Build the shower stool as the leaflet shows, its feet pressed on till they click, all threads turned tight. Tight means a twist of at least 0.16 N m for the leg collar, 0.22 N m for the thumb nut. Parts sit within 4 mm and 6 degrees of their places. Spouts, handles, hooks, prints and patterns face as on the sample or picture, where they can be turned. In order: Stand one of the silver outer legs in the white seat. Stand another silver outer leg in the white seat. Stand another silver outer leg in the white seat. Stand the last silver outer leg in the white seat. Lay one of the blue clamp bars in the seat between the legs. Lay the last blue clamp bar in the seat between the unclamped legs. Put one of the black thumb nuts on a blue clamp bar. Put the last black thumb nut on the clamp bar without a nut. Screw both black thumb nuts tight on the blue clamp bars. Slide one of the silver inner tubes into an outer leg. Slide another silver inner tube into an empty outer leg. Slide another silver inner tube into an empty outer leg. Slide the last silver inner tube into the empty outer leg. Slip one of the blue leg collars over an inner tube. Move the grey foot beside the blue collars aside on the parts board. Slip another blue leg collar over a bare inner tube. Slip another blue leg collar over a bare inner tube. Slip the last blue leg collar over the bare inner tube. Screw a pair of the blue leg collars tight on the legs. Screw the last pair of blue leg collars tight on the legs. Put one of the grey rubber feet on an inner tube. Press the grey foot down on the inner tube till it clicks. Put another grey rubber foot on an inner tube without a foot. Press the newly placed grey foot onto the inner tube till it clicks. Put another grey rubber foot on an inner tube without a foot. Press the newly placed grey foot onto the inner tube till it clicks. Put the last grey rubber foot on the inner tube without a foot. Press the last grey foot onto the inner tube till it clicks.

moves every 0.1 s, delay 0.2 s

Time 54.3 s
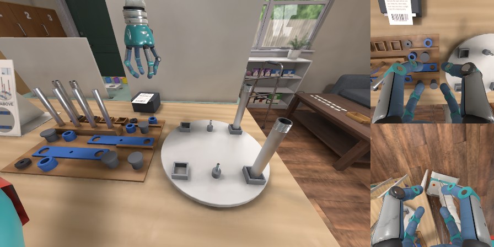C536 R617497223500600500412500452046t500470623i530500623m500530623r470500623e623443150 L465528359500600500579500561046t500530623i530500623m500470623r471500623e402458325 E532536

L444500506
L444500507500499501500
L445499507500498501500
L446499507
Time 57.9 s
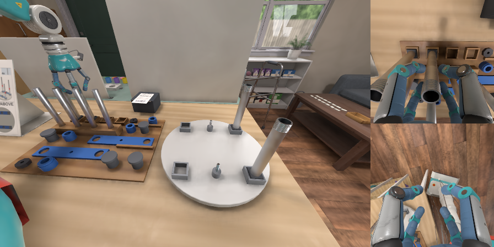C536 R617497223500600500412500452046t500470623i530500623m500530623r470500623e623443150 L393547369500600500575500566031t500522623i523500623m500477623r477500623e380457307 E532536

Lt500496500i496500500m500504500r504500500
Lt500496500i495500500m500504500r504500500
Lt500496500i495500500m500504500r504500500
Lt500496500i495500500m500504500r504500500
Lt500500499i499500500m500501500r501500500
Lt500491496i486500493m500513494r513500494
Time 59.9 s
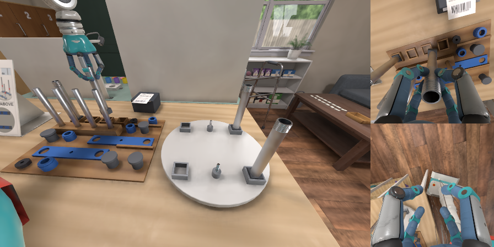C536 R617497223500600500412500452046t500470623i530500623m500530623r470500623e623443150 L419533365500600500592500539018t500515622i516500622m500483622r484500622e382453308 E532536

L543495482500518499500
L541494480500518499500
L538494478500518500500
L534495478500517500500
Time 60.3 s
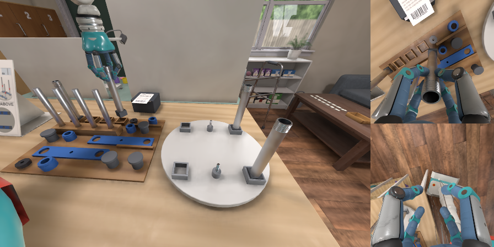C536 R617497223500600500412500452046t500470623i530500623m500530623r470500623e623443150 L438531358500600500599500512018t500514622i516500622m500483622r484500622e386454313 E532536

L532497477500517500500
L534499474500516500500e515503512
L535500471500517500500e520502514
L534502469500518500500
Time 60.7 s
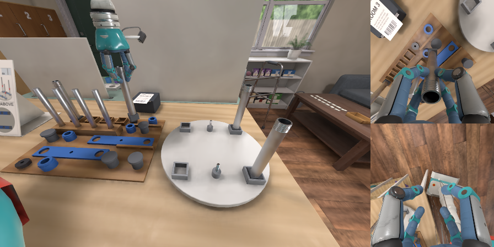C536 R617497223500600500412500452046t500470623i530500623m500530623r470500623e623443150 L453530348500600500599500485018t500514622i516500622m500483622r484500622e391455317 E532536

L532504468500518500500
L531504465500518500500
L531504463500519500500
L530504461500519500500
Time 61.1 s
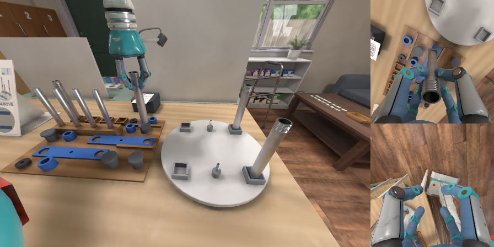C536 R617497223500600500412500452046t500470623i530500623m500530623r470500623e623443150 L468531336500600500592500460018t500514622i516500622m500483622r484500622e399457324 E532536

L527504459499518500500
L525503459499517499500e534507511
L521503464500514499500
L515502474500510500500
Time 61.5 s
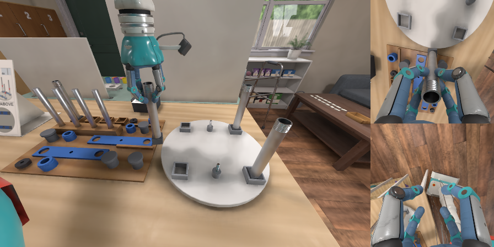C536 R617497223500600500412500452046t500470623i530500623m500530623r470500623e623443150 L481533319500600500577500436018t500514622i516500622m500483622r484500622e411462330 E532536

L508500484500506500500
L502499493500503500500
hold
hold
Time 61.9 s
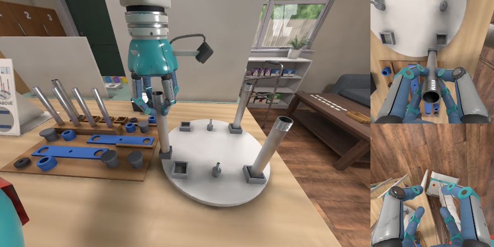C536 R617496223500600500412500452046t500470623i530500623m500530623r470500623e623443150 L487534307500600500566500425018t500514622i516500622m500483622r484500622e422463333 E532536

hold
L507499493
L515499486
L521499482501499500500
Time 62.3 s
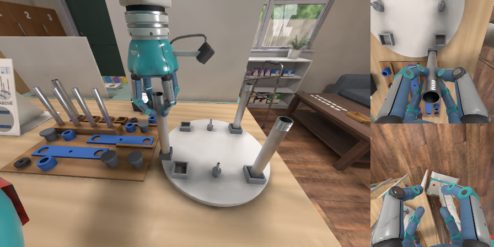C536 R617496223500600500412500452046t500470623i530500623m500530623r470500623e623443150 L488534307500600500565500424018t500514622i516500622m500483622r484500622e424463333 E532536

L522500481
L516504486501499500500
L508507492
L502505496
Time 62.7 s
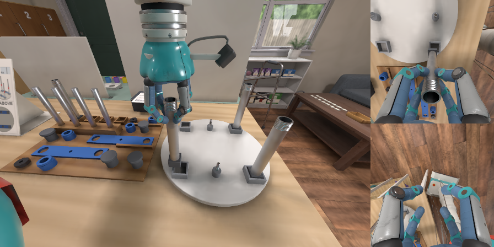C536 R617496223500600500412500452046t500470623i530500623m500530623r470500623e623443150 L496534300499600501566501425018t500514622i516500622m500483622r484500622e436466335 E532536

hold
hold
hold
L500499500
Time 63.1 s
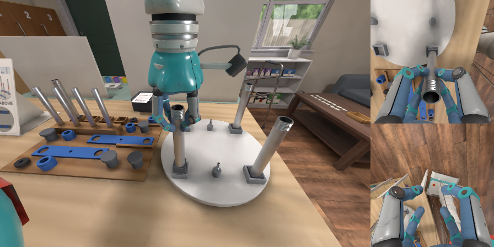C536 R617496223500600500412500452046t500470623i530500623m500530623r470500623e623443150 L498537298499600501566501425018t500514622i516500622m500483622r484500622e438467335 E532536

L499501501500501500500
L499502502
L499504501
L499498499
Lt500480487m500532477r529500480
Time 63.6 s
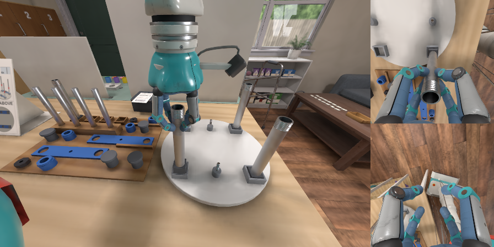C536 R617496223500600500412500452046t500470623i530500623m500530623r470500623e623443151 L498537299500600501565501424018t500514622i516500622m500483622r485500622e437468335 E532536

hold
hold
hold
hold
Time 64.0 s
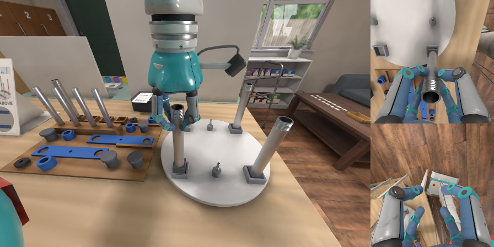C536 R617496223500600500412500452046t500470623i530500623m500530623r470500623e623443150 L497537299499600501565501424018t500514622i516500622m500483622r485500622e437467335 E532536

L496494503500501500500
L491490506
L483491511
L478496514
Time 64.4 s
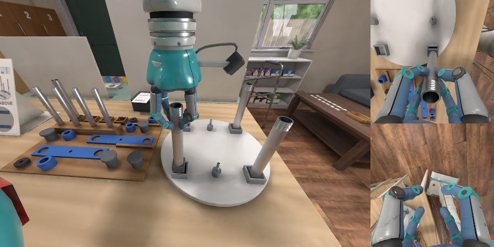C536 R617496223500600500412500452046t500470623i530500623m500530623r470500623e623443150 L496535300499600501565501424018t500514622i516500622m500483622r485500622e436467335 E532536

L479498513
L485498509
L492498504
hold
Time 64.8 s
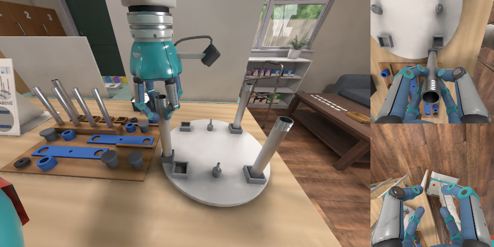C536 R617496223500600500412500452046t500470623i530500623m500530623r470500623e623443150 L488534305500600501565501424018t500514622i516500622m500483622r485500622e425464334 E532536

hold
hold
L508498495501500500500
L516498489
L521498485
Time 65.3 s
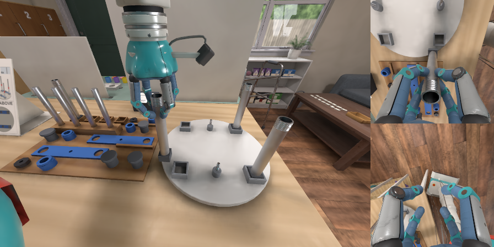C536 R617496223500600500412500452046t500470623i530500623m500530623r470500623e623443150 L487534306500600501565501424018t500514622i516500622m500483622r485500622e423464333 E532536

L522498485500499499500
L516502488
L509506493
L503505497
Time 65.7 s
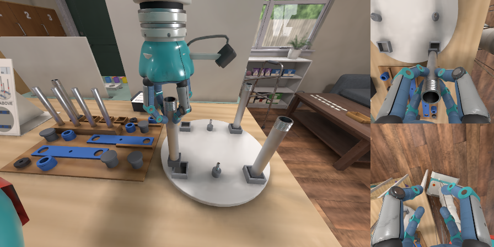C536 R617496223500600500412500452046t500470623i530500623m500530623r470500623e623443150 L496534300500600502565501424018t500514622i516500622m500483622r485500622e435467335 E532536

hold
hold
hold
L499499500
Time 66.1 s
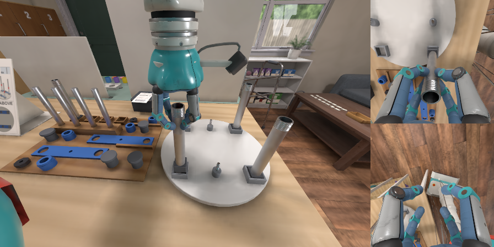C536 R617496223500600500412500452046t500470623i530500623m500530623r470500623e623443150 L498536299500600502565501424018t500514622i516500622m500483622r485500622e437468335 E532536

L498501500
L498503500
L499504500
L500504500
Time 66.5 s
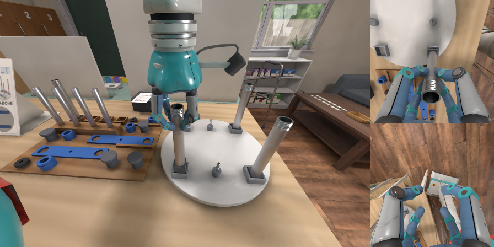C536 R617496223500600500412500452046t500470623i530500623m500530623r470500623e623443150 L497537299500600502565501424018t500514622i516500622m500483622r485500622e437468335 E532536

L500504499
L500504499
L499504499e501500500
L499504500
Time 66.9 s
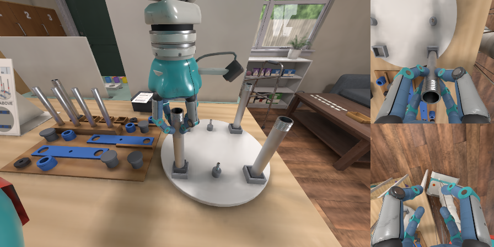C536 R617496223500600500412500452046t500470623i530500623m500530623r470500623e623443150 L497539299500600502565501424018t500514622i516500622m500483622r485500622e437470335 E532536

L500503500
L500504499
L500504499
L499503499
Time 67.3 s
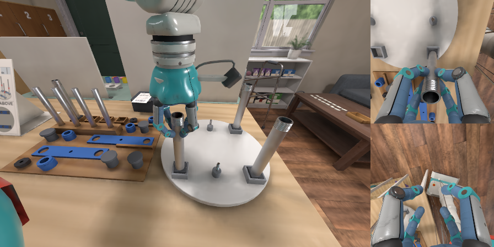C536 R617497223500600500412500452046t500470623i530500623m500530623r470500623e623443150 L497541299500600502565501424018t500514622i516500622m500483622r485500622e437470335 E532536

L500499499
L499498500
hold
hold
hold
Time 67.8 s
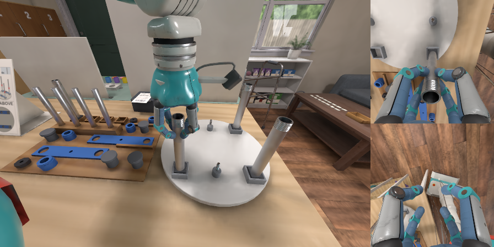C536 R617497223500600500412500452046t500470623i530500623m500530623r470500623e623443150 L497542299500600502565501424018t500514622i516500622m500483622r485500622e437471335 E532536

hold
Lt500481488i470499479m500531477r528499481
L499499499t500490495i484499492m500517491r515499492
L499499499500501500500t500501500i499500500m500500501r501500500
L499499499500502500500t500501500i501500500m500498500r499500500
L500498500500502500500t500502500i502500500m500497500r498500500
L500490500500500500500t500503499i503500499m500497499r497500499
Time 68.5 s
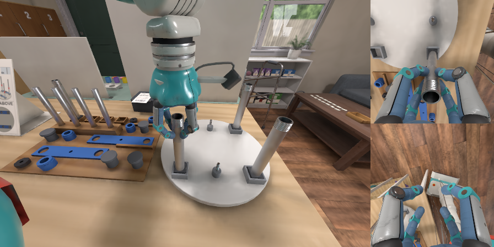C536 R617497223500600500412500452046t500470623i530500623m500530623r470500623e623443150 L497542299500600502565501424019t500516622i517500623m500483623r484500622e437471335 E532536

L499479499500498500500t500509500i509500500m500491500r491500500
L497466499500498500500t500511501i511500500m500491501r489500501
L494459502500497500500t500509501
L481469510500494500500m500496500
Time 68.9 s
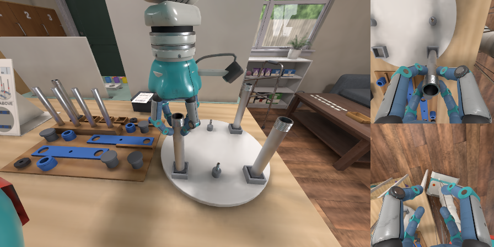C536 R617497223500600500412500452046t500470623i530500623m500530623r470500623e623443150 L497538299500600502565501424028t500520622i521500623m500478622r480500622e436468335 E532536

L466486519500490500500
L456496525500487500500t500501500
L453499527500486500500m500499500r499500500e440489482
L453500527500485500500e442487476
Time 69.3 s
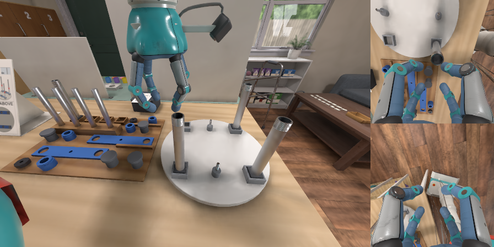C536 R617497223500600500412500452046t500470623i530500623m500530623r470500623e623443151 L489526303500600502571501430044t500529623i529500623m500471623r471500623e424460333 E532536

L454500526500486500500
L453500527500486500500
L453500528500486501500
L453500527500486501500
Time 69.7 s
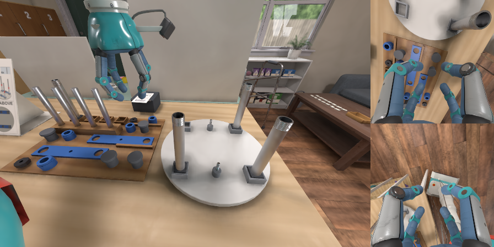C536 R617496223500600500412500452046t500470623i530500623m500530623r470500623e623443151 L470526315500600502585500447045t500529623i530500623m500471623r470500623e400455323 E532536

L454500526500486500500
L454499526500486500500
L454499527499486500500
L454500527499485500500
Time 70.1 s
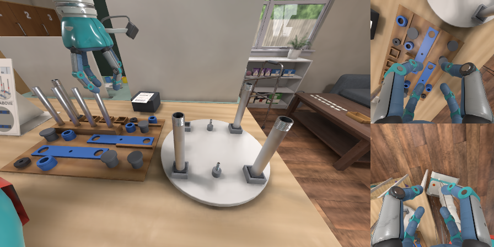C536 R617496223500600500412500452046t500470623i530500623m500530623r470500623e623443150 L450526327500600501594500466045t500529623i530500623m500471623r470500623e383450309 E532536

L454500527500485500500
L454500526500486500500
L454500526500486500500
L455500527500486500500
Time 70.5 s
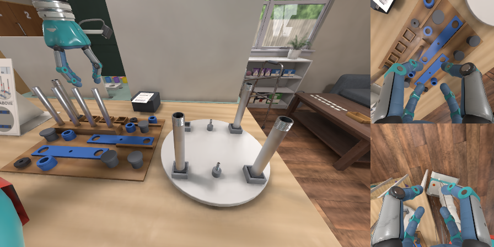C536 R617496223500600500412500452046t500470623i530500623m500530623r470500623e623443150 L427527340500600501600500490045t500529623i530500623m500471623r470500623e375446296 E532536

L455499527500486500500
L454499526500486500500
L454500526500486500500
L455500527500486500500
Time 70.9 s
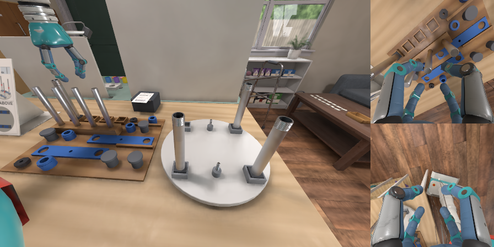C536 R617496223500600500412500452046t500470623i530500623m500530623r470500623e623443150 L410527350500600500600500509045t500529623i530500623m500471623r470500623e374445294 E532536

L456500527500486500500
L457500525500486500500
L460500523500487500500
L469500518500490500500
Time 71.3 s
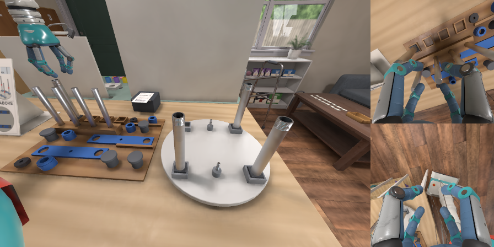C536 R617496223500600500412500452046t500470623i530500623m500530623r470500623e623443150 L391527362500600500596499529045t500529623i530500623m500471623r470500623e374447296 E532536

L479500512500493501500
L489499506
hold
hold
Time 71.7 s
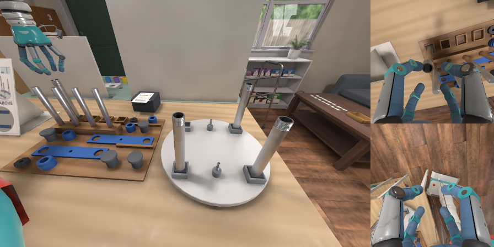C536 R617496223500600500412500452046t500470623i530500623m500530623r470500623e623443150 L377528370500600500590500544045t500529623i530500623m500471623r470500623e377451301 E532536

hold
L499506500
L498513499
L498520499
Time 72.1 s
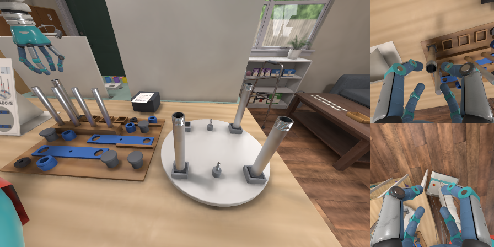C536 R617496223500600500412500452046t500470623i530500623m500530623r470500623e623443150 L376528371500600500590500544045t500529623i530500623m500471623r470500623e377451302 E532536

L499524499
L499525499
L499523499
L500519500
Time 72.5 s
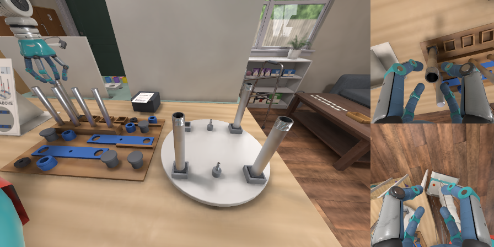C536 R617496223500600500412500452046t500470623i530500623m500530623r470500623e623443150 L375538370500600500590500544045t500529623i530500623m500471623r470500623e377454304 E532536

L500514500
L500508499
hold
hold
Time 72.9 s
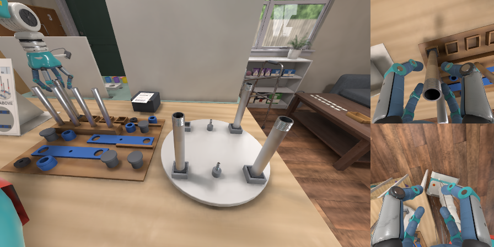C536 R617496223500600500412500452046t500470623i530500623m500530623r470500623e623443150 L375545370499600500590500544045t500529623i530500623m500471623r470500623e378457306 E532536

hold
Lt500496500i496500500m500505500r505500500
hold
Lt500496500i496500500r505500500
Lt500496500i496500500m500505500r505500500
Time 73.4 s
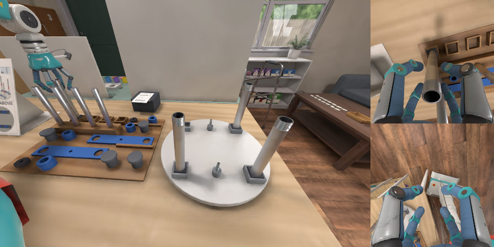C536 R617496223500600500412500452046t500470623i530500623m500530623r470500623e623443150 L375546370499600500590500544040t500527623i527500623m500474623r473500623e378458306 E532536

Lt500496500i496500500m500505500r505500500
Lt500496500i496500500m500505500r505500500
Lt500496500i495500500m500505500r505500500
Lt500496500i495500500m500505500r505500500
